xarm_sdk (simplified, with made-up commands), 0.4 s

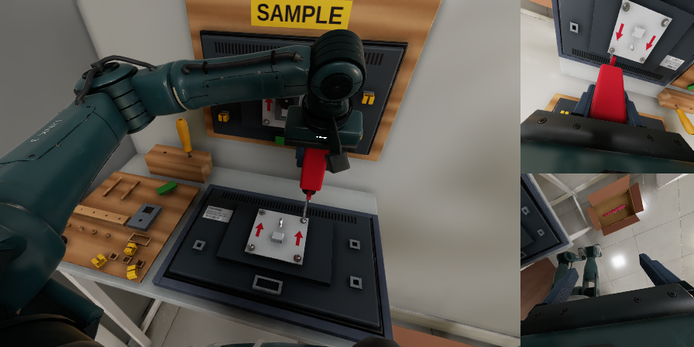R 305 -325 317, 0 -1 -100, 0 -100 1, 110. L 485 91 237, 33 7 -94, -22 97 0, 42. Base. Head 24 41. Camera 106 34 530, 69 31 -66, 41 -91 0
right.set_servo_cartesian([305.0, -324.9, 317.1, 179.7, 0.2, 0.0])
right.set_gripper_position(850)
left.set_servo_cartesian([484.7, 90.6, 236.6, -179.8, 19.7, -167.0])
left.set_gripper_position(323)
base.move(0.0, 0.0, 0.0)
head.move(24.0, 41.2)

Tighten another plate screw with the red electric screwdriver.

right.set_servo_cartesian([305.1, -324.7, 316.9, 179.7, 0.2, 0.0])
left.set_servo_cartesian([481.0, 89.5, 246.8, -179.8, 19.8, -167.0])
left.set_gripper_position(243)
